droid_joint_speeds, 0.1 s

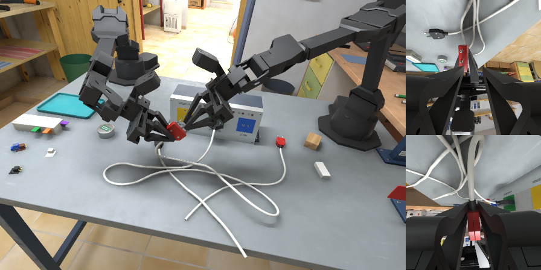R joints 29 53 46 56 82 -99, 486 -38 922, -35 75 -56, -89 -46 -6, 13. L joints 45 27 77 21 30 -35, 481 2 975, 39 -64 -67, 89 45 9, 28. Camera 879 166 1278, -75 -23 -62, -36 93 8

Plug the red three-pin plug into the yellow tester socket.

[0.15, -0.08, 0.11, -0.48, 0.27, -0.49, 0.88, -0.27, -0.17, 0.21, 0.00, -0.02, 0.00, 0.58]
